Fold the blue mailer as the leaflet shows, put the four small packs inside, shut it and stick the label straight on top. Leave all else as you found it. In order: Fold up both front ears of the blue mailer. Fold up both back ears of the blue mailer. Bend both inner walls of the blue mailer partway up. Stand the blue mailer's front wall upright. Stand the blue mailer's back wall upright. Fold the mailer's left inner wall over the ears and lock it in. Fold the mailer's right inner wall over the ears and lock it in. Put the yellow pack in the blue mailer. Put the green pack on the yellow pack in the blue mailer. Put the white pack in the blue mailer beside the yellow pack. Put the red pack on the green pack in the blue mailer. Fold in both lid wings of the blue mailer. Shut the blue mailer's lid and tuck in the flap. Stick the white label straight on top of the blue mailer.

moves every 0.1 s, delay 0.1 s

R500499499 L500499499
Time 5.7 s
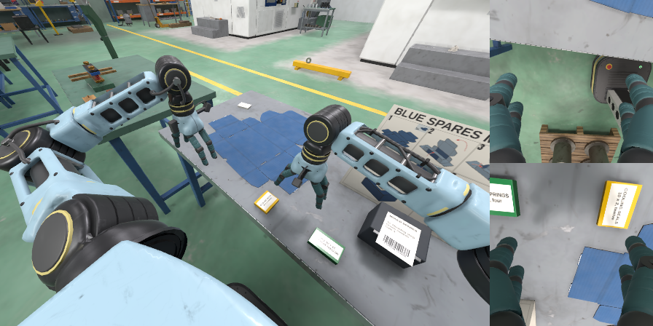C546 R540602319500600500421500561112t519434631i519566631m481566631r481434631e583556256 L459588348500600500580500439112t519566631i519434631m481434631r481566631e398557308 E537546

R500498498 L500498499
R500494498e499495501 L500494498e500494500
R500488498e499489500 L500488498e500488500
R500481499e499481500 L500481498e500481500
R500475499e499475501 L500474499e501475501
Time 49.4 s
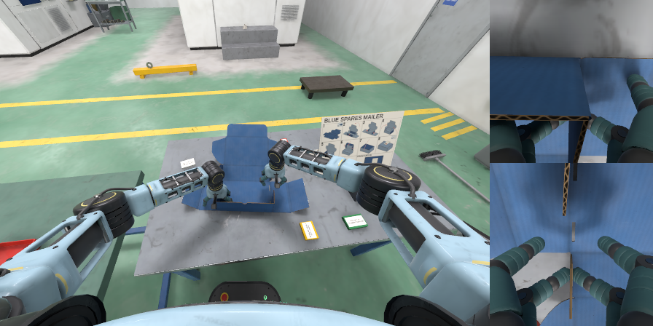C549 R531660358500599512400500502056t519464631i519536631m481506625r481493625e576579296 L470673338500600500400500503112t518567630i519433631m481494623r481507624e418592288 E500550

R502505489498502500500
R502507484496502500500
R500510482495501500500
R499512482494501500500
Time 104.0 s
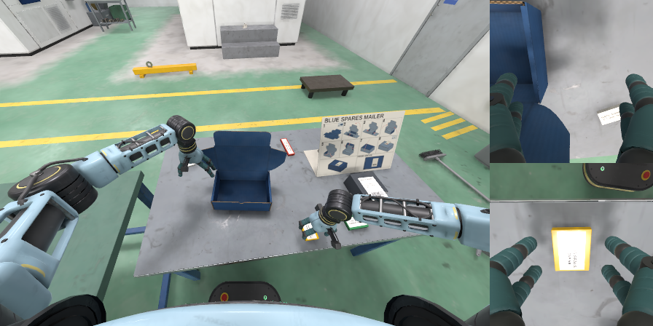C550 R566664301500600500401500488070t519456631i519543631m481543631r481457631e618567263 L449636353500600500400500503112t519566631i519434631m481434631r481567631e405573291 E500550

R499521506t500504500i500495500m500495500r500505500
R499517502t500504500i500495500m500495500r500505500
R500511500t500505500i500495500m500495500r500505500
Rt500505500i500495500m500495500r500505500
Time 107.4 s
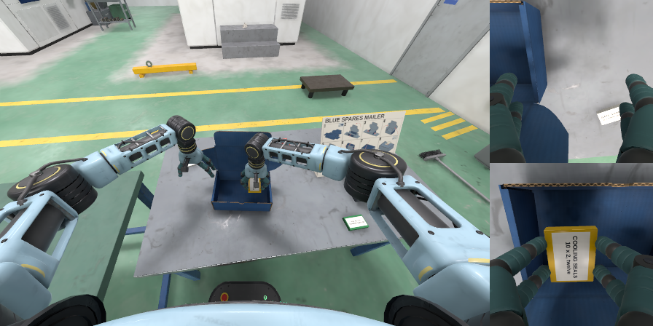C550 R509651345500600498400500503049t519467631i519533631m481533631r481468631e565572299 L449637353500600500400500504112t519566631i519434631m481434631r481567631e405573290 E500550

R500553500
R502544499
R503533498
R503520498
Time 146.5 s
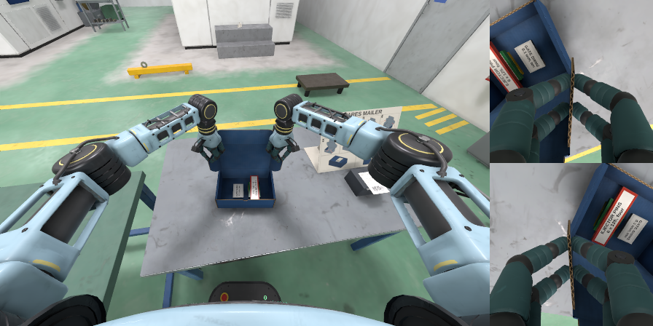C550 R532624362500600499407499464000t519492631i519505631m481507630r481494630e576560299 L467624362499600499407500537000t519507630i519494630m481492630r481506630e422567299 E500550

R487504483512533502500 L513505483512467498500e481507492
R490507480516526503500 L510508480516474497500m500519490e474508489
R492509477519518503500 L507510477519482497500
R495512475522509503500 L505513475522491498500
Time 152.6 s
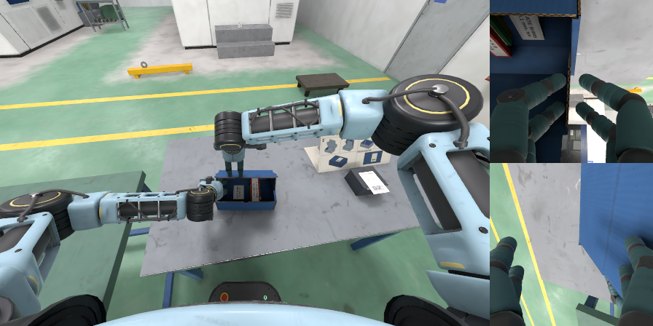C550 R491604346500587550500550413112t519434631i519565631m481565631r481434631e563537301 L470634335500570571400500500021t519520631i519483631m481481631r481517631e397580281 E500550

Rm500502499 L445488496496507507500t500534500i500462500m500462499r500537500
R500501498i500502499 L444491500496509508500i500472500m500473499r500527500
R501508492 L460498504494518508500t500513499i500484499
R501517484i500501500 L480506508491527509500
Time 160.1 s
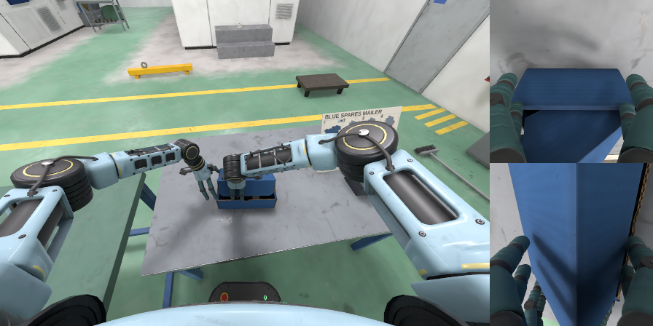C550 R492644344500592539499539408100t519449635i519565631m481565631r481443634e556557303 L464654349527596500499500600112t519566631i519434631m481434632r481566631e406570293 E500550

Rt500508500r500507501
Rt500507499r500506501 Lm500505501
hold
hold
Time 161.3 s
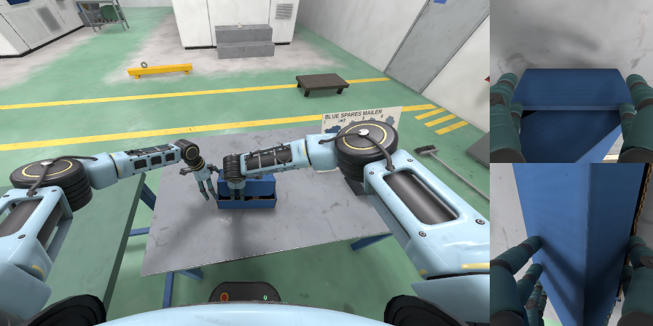C550 R492644344500592539500539408089t519461633i519566631m481566631r481457635e556557303 L464654349527596501499499600112t519566631i519434631m481434631r481566631e406570293 E500550

R502504504492499500500
R502506504490499500500 Lm500505503r500488504
R502508504489499500500
R502508502489500501500t500503500r500502499
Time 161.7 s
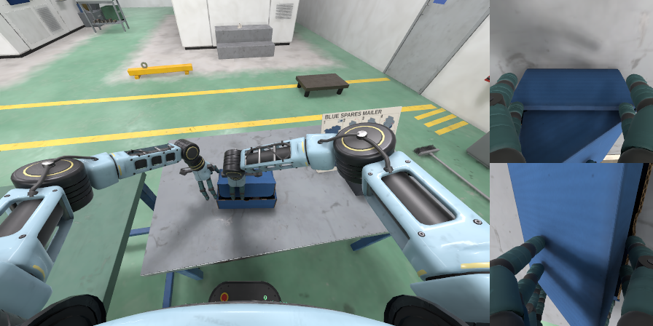C550 R492645345500595532501532405084t519465633i519565632m481565631r481458635e556558303 L464654349527596500499500600112t519566631i519434631m481434631r481566631e407570293 E500550

R502508499488500501500t500501500i500496501
R502509496486500501500
R502510494484500500500r500503499
R501510493484500500500r500503499 Lm500505501
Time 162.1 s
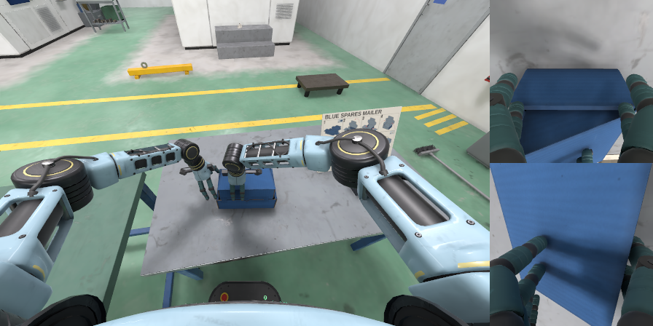C550 R492647345500598520501520402081t519466633i519564632m481564631r481460634e555561303 L464654349527596500499500600112t519566631i519434631m481434632r481565631e407570293 E500550

R502509492485500500500t500502500i500499501r500503499
R501508492487500500500t500502500r500504499 Lr500489504
R502507494488500500500r500504499 Lr500490504
R501507495490500501500r500504499
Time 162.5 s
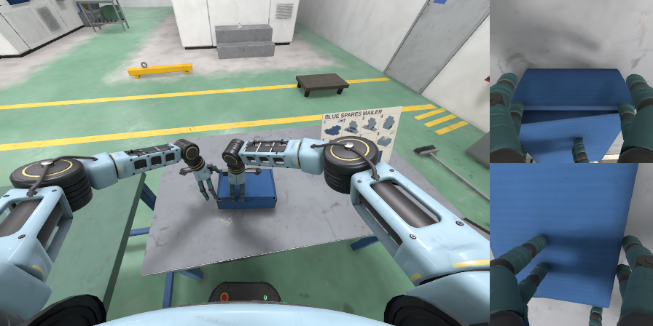C550 R492650342500600505501505400081t519465633i519563633m481562632r481464633e552565302 L464654349527596501499500600112t519566631i519434631m481434631r481565631e406570293 E500550

R501506496492500501500r500504499
R502506497492500500500r500504499 Lm500504502r500490503
R502505497494500500500
Rr500503499
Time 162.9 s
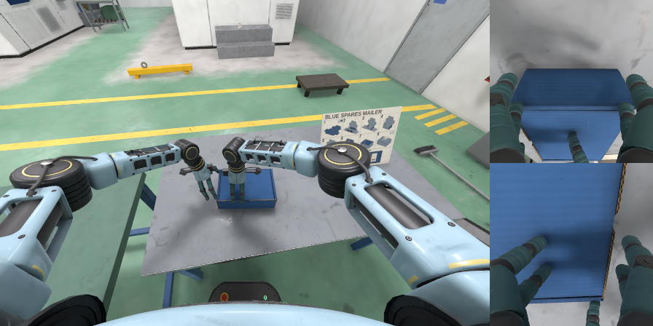C550 R492651341500600496501496400081t519466633i519562633m481562632r481468632e549568301 L464654349527596501499499600112t519566631i519434631m481434631r481565632e406570293 E500550

hold
hold
Lr500491503
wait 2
R501498499t500512498i500492498m500491499r500505500e497497500 L501500497r500491502
R501490499 L500492497
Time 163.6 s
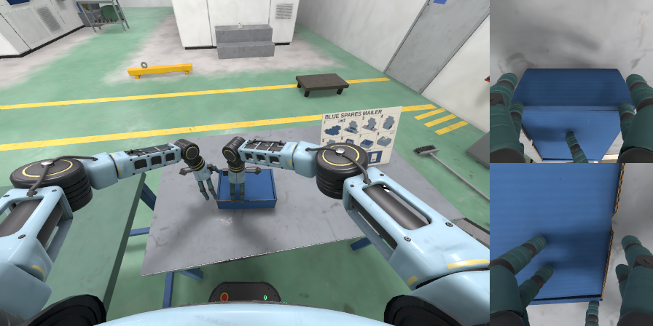C550 R492651341500600494501494400081t519465633i519562633m481561632r481470631e549568301 L464654349527596501499500600112t519566631i519434631m481434631r481565631e406570293 E500550

R503476499t500508498i500493498m500491499r500505500 L500476497m500504501
R510464498502500501500t500503499i500492499m500491499r500504500 L501463498r500494502e492480500
R531469494509499501500i500490500m500490500 L501465498m500498499r500502500
R554481489517499501500t500501500i500489500m500489500e570467502 Lr500507499
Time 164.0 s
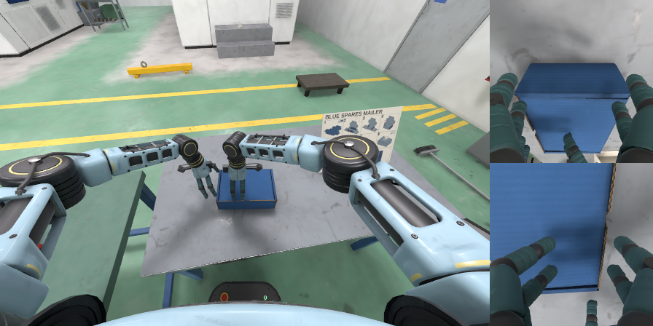C550 R493644340500600495501495400060t519476631i519552631m481550631r481476631e551564301 L464647347526597500500500600112t519566631i519434631m481438632r481558633e405567291 E500550

R571493486523498501500i500489500m500489500 Lm500496499r500508498
R579500483525498502500i500489500m500489500
R581503481526498503500i500489500m500489500 L501499499
R581504480526497503500i500489500m500488500
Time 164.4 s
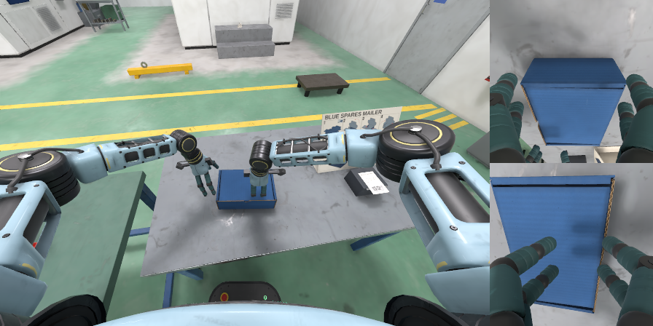C550 R514642338499598520503520402047t519477631i519539632m481537631r481477631e575555300 L463644348526597500500500600112t519566631i519434631m481434631r481565632e403564292 E500550

R580504480526497503500i500489499m500488499
R578504480526497503500i500488499m500494499e579516441
R578504481526498503500i500495500m500494500e577528425
R579504482527498503500i500495500e570529412
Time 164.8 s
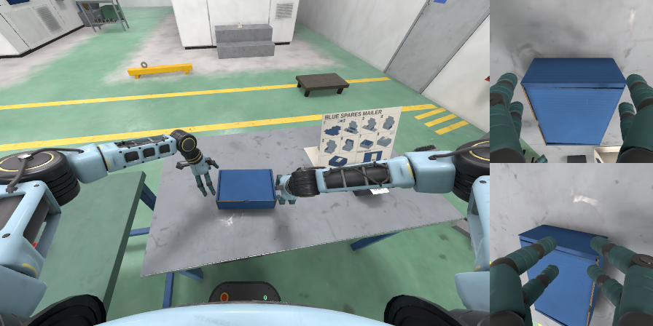C550 R540643333495588547504547412034t519477631i519527631m481526631r481477631e601553287 L463643348526597500500500600112t519566631i519434631m481434631r481566632e403564292 E500550

R582503484528499502500t500503500m500496500r500504499e557522406
R583503484529499501500t500507498i500491497m500491497r500510497
R584504484529498500500t500499500i500499500m500499500r500499500
R584505483528498500500t500497501r500497501
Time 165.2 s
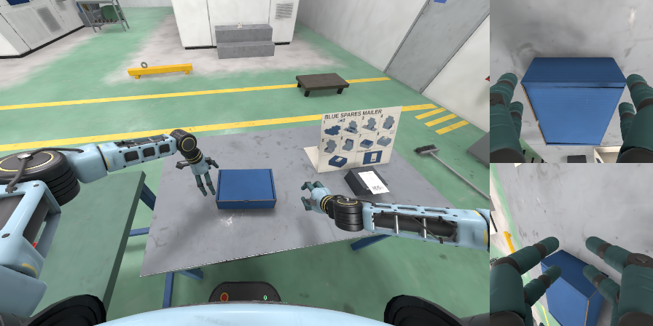C550 R565643329491569571503572430024t519481630i519521630m481520630r481482630e620561259 L463643348526597500500500600112t519566631i519434631m481434631r481566632e403564292 E500550

R584507482527498500500t500496501m500504501
R584508482527497500500
R582508482527497500500
R575506483525496501500
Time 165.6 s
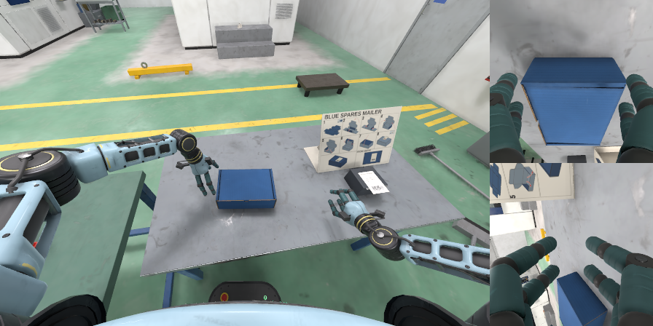C550 R592645326491545589503589455030t519477631i519523631m481523631r481478631e625559240 L463643348526597500500500600112t519566631i519434631m481434631r481566632e403564293 E500550

R551503486518496502500
hold
R509499496505498501500
hold
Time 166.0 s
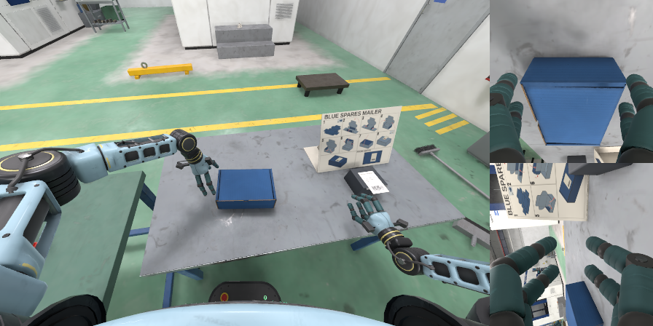C550 R608646322487527595503596473030t519477631i519523631m481523631r481477631e625561240 L463643348526597500500500600112t519566631i519434631m481434631r481566632e403564292 E500550

hold
hold
R499500499
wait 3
R498499499
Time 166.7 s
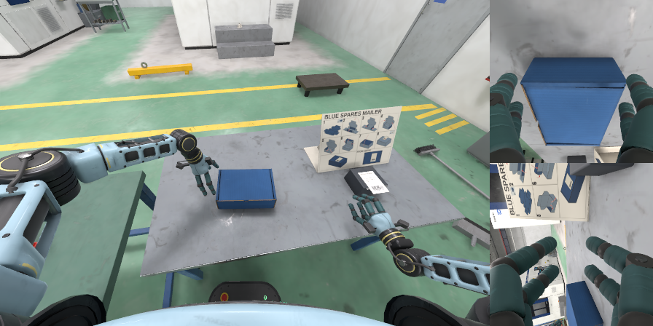C550 R609646322487526596503597474030t519477631i519523631m481523631r481477631e625561240 L463643348526597500500500600112t519566631i519434631m481434631r481566632e403564292 E500550

R497498498 L498499500
hold
hold
hold
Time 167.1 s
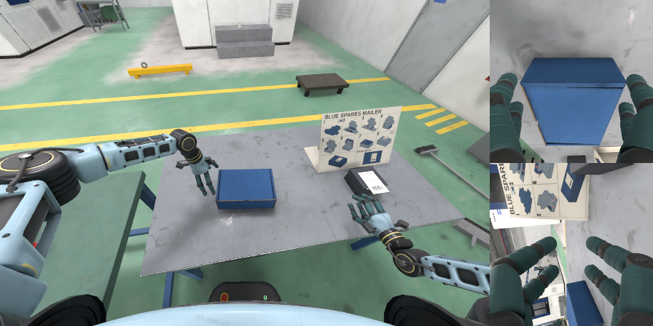C550 R608646321487526596503597474030t519477631i519523631m481523631r481477631e625561240 L463643348526597500500500600112t519566631i519434631m481434631r481566632e403564292 E500550

hold
L499500499 B504496501
B513488502
B522480503
B524477504
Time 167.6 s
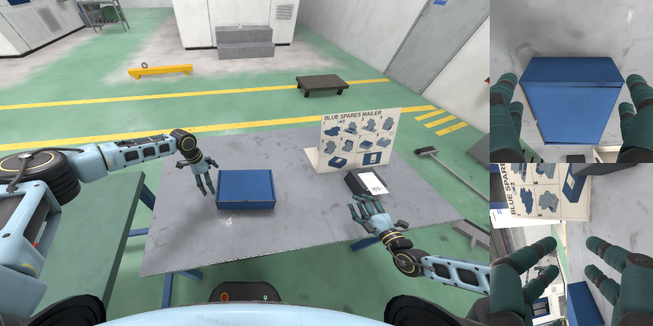C549 R609645322487526596504597475030t519477631i519523631m481523631r481477631e627561242 L464643349526597500500500600112t519566631i519434631m481434631r481566632e405564294 E500550

R503503503 B518482503
hold
hold
hold
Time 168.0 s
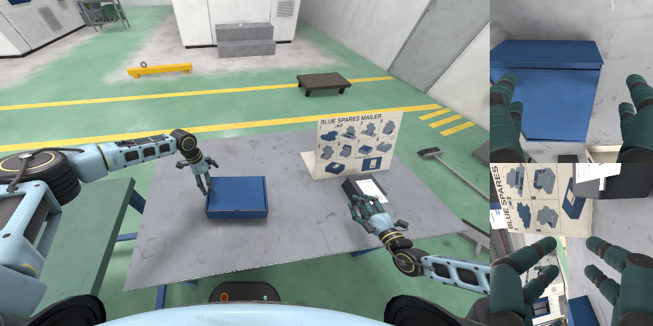C550 R607647320486527595503596473030t519477631i519523631m481523631r481477631e622561237 L462644347525597499500501600112t519566631i519434631m481434631r481566632e400563289 E500550

hold
hold
hold
hold
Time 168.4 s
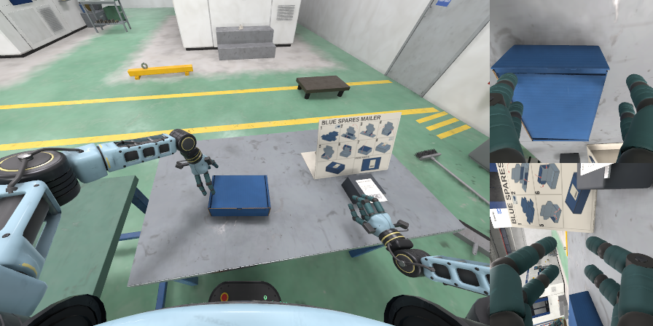C549 R609645322487526596504597474030t519477631i519523631m481523631r481477631e626561241 L463643349526597500500500600112t519566631i519434631m481434631r481566632e404564294 E500550

hold
hold
hold
hold
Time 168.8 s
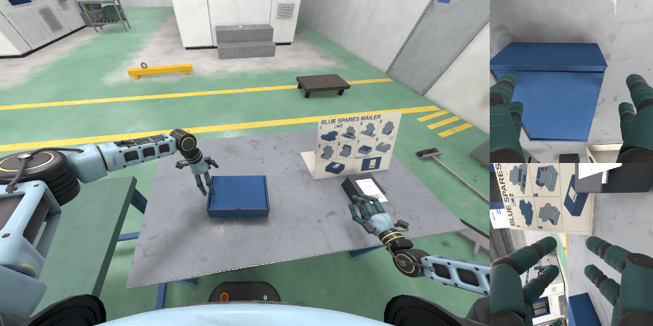C550 R608645321487526596503597474030t519477631i519523631m481523631r481477631e625561240 L463643348526597500500500600112t519566631i519434631m481434631r481566632e403564292 E500550

hold
R525509494
R549517489
R569523488
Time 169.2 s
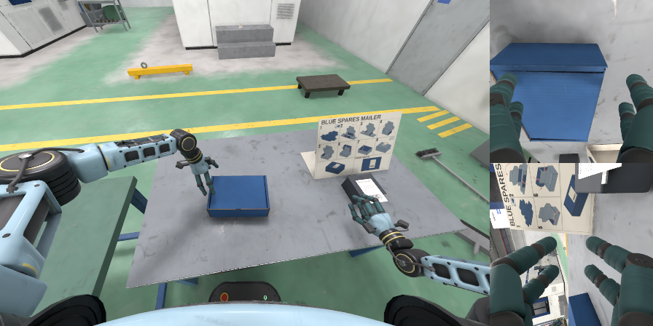C550 R610646321487526596503597474030t519477631i519523631m481523631r481477631e625561240 L463643348526597500500500600112t519566631i519434631m481434631r481566632e403564292 E500550

R575523492
R568521501e491531519
R554518509
R533512509
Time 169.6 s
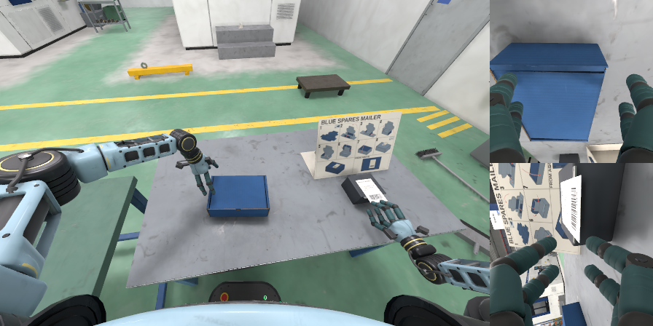C550 R632654319486526596503597475030t519477631i519523631m481523631r481477631e623567245 L463643348526597500500500600112t519566631i519434631m481434631r481566632e403564293 E500550

hold
R506501502
hold
hold
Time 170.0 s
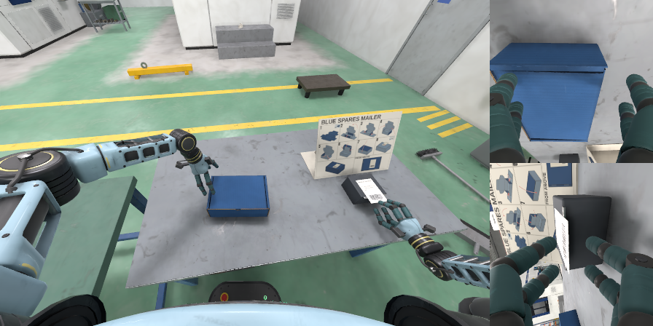C550 R640657321486526596503597474030t519477631i519523631m481523631r481477631e621573248 L463643348526597500500500600112t519566631i519434631m481434631r481566632e403564292 E500550

hold
R498499505t500505500i500495500m500495500r500506500 Lt500494501i500505500m500505500r500495500
R496498512
R495498517i500495500 Lt500495500
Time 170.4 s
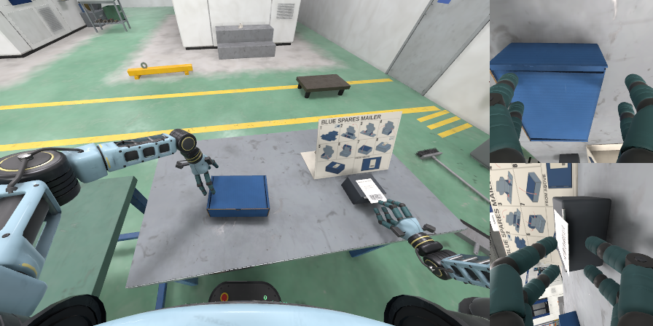C550 R640657322487526596503597474026t519479631i519521631m481521631r481480631e621573249 L463643348526597500500500600110t519563631i519437631m481436632r481564632e403564292 E500550

R494498518t500505500i500495500m500495500r500506500 Lt500496500i500504500m500504500r500497500
R496498513t500505500i500495500m500495500r500506500 Lt500496500i500504500m500504500r500497500
Ri500495500r500506500 Lt500496500i500504500m500504500r500497500
Rt500505500i500495500m500495500r500506500 Lt500496500i500504500m500504500r500497500
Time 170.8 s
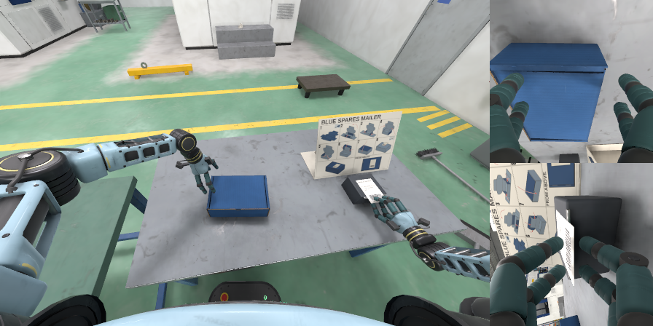C550 R639656327487526596503597474014t519485631i519516631m481516631r481486631e620574250 L463643348526597500500500600099t519558631i519442631m481441632r481559632e403564292 E500550

Rt500505500i500495500m500495500r500506500 Lt500496500i500504500m500504500r500497500
Rt500505500i500495500m500495500r500506500 Lt500496500i500504500r500497500
Rt500505500i500495500m500495500r500505500 Lt500496499i500504499m500503499r500497499
Rt500505500i500495500m500495500r500504500 Lt500496499i500504499m500503499r500503499
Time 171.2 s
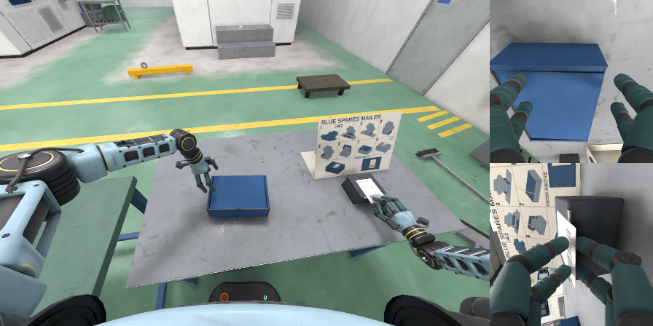C550 R639656328487526596503597474003t519491631i519510631m481511631r481493631e620574251 L463643348526597500500500600090t519553631i519446631m481446632r481555632e403564292 E500550

Rt500505500i500495500m500495500 Lt500496500i500504500m500504500
Rt500501499i500498499m500499499r500503498 Lt500494500i500505500m500505500
R498498500t500505497i500491496m500492496r500511495 Lt500494500i500506500m500505500
R498494502499500500500t500509495i500485492m500485492r500518491 Lt500495500m500505500
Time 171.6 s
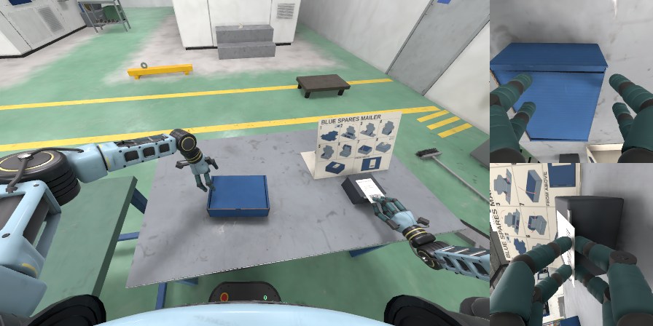C550 R639656328487526596503597474000t519493631i519508632m481509631r481494632e620574251 L463643348526597500500500600079t519547631i519451631m481450631r481558631e403564292 E500550

R498488505498500499500t500512494i500481490m500481490r500521489 Lt500494500i500505500m500505500
R497482508496500499500t500511495r500520489 Lt500494500i500506500m500505500
R497476512495500499500t500510495r500519489 Lt500495500i500506500m500505500
R496471517494500499500m500483491 Lt500495500i500505500m500505500
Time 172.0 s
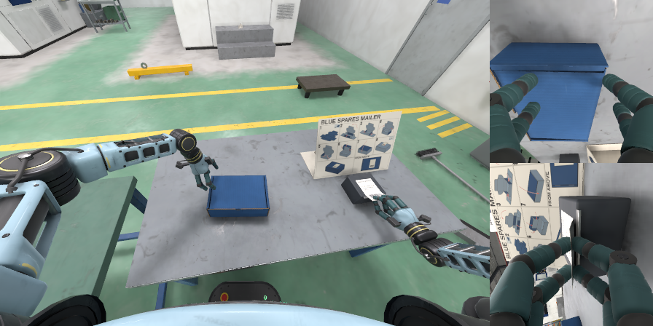C550 R639653329487529595504596471000t519495630i519506630m481507630r481496631e621571250 L463643348526597500500500600066t519540631i519458631m481455631r481558631e403564293 E500550

R496468519494500499500i500483491 Lt500495500i500505500m500505500
R497465519493500499500 Lt500495500i500505500m500505500
R496464519493500499500 Lt500495500i500505500m500505500
R494465518493500499500 Lt500495500i500505500m500505500
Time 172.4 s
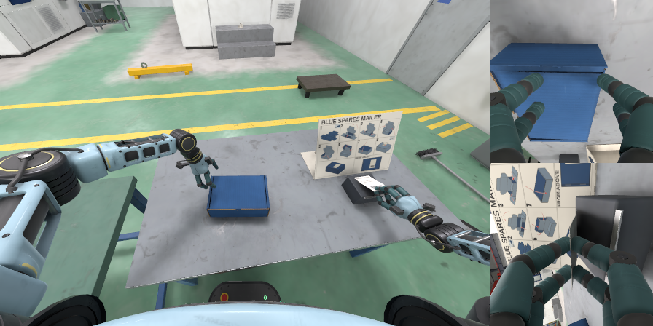C550 R638644335487536592504593464000t519495630i519506630m481507630r481496631e624563244 L463643348526597500500500600055t519534631i519463631m481461631r481558631e403564292 E500550

R487468516494500499500 Lt500495500i500505500m500505500
R467478509495501499500 Lt500495500i500505500m500505500
R444488501 Lt500495500i500505500m500505500
R425496495498501500500 Lt500495500i500505500m500505500
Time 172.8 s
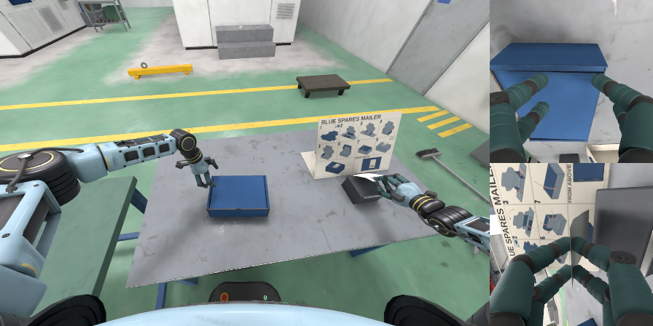C550 R632635340489542590505591458000t519495630i519506630m481507630r481496631e625557239 L463643348526597500500500600043t519528631i519468631m481466631r481558631e403564292 E500550

R415500492499501500500 Lt500495500i500505500m500505500
R411502491498501500500 Lt500495500i500505500m500505500
R411502490497502500500 Lt500495500i500505500m500505500
R411502491497502499500 Lt500495500i500505500m500505500
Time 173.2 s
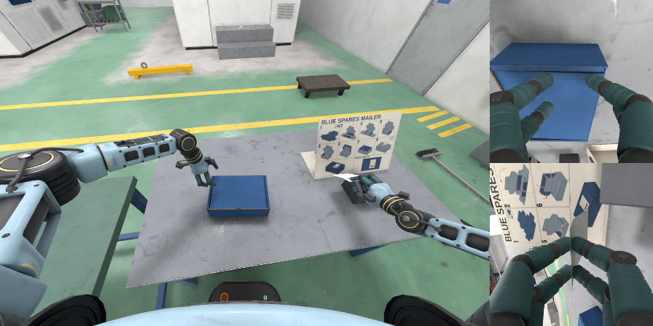C550 R606635339490542590504591458000t519495630i519506630m481507630r481496631e626556237 L463643348526597500500500600032t519522631i519474631m481471631r481558631e403564292 E500550

R412501491496503499500 Lt500495500i500505500m500505500
R412500492e492516541 Lt500495500i500505500m500505500
R412499493497502499500 Lt500495500i500505500m500505500
R413497495497502499500 Lt500495500i500505500m500505500
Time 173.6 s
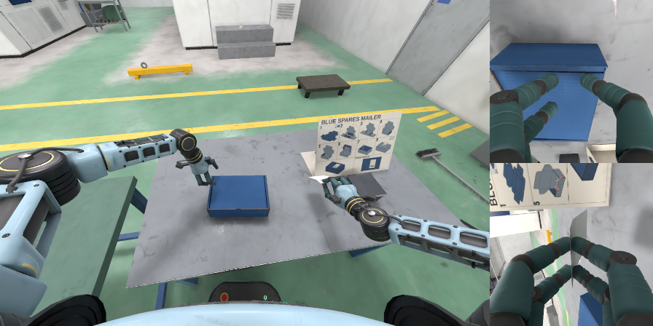C550 R578635337493545589503589455000t519495630i519506630m481507630r481496631e625561245 L463643348526597500500500600020t519516631i519479631m481477631r481558631e403564292 E500550

R413497495 Lt500495500i500505500m500505500
R413496496498502500500 Lt500495500i500505500m500505500
R412495496498502500500e454530565 Lt500495500i500505500m500505500
R412494496498502500500 Lt500495500i500505500m500505500
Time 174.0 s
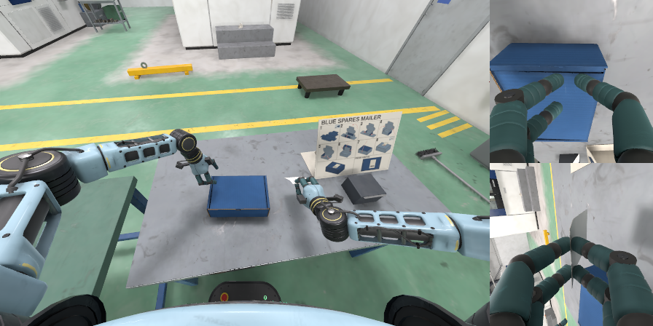C550 R551634336495547588502588453000t519495630i519506630m481507630r481496631e617569263 L463643348526597500500500600009t519510631i519485631m481483631r481558631e403564292 E500550

R412494496498502500500 Lt500495500i500505500m500505500
R411495496 Li500505500m500505500
R411495496499502500500 Li500505500m500505500
R411495496499502500500 Li500505500m500505500
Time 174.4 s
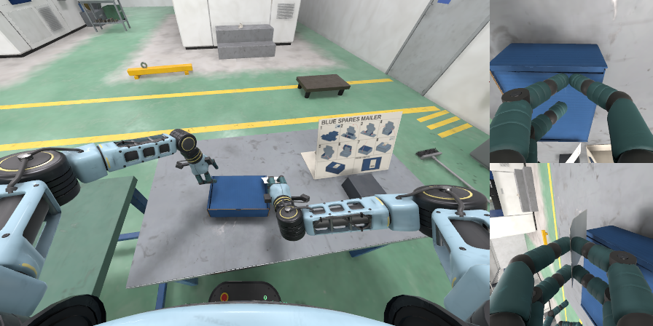C550 R524633336498549587501587451000t519495630i519506630m481507630r481496631e599579282 L463643348526597500500500600000t519505631i519490631m481488631r481558631e403564292 E500550

R416496495499502500500e419521525 Li500505500m500505500
R438496495 Lm500505500
R464497496 Lt500497499i500505498m500503499r500495501
Lt500495498i500506497m500504498r500493501
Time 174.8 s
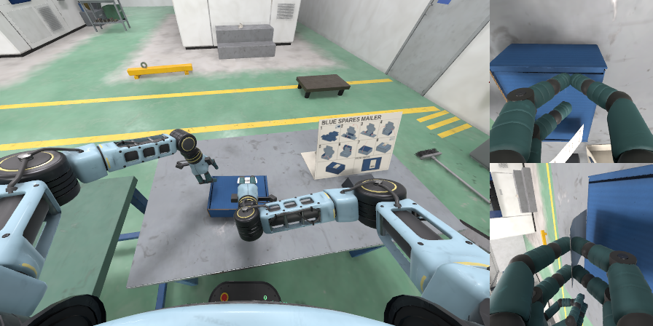C550 R500632335500550587500587450000t519495630i519506630m481507630r481496631e576586291 L463643348526597500500500600000t519506632i519492632m481494631r481558631e404564292 E500550

Lt500498500i500504499m500502500r500495500
Lr500496500
Lr500497499
Lr500496500
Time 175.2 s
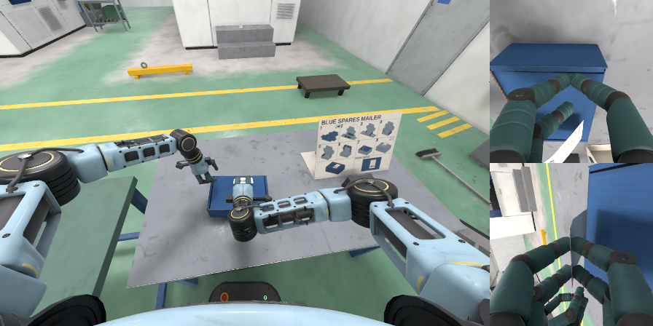C550 R497632335500550587500587450000t519495630i519506630m481507630r481496631e571587292 L463643348526597500500500600000t519506632i519492632m481496631r481552631e403564292 E500550

Lr500496500
R502500499 Lr500495500
hold
L502499499r500496500
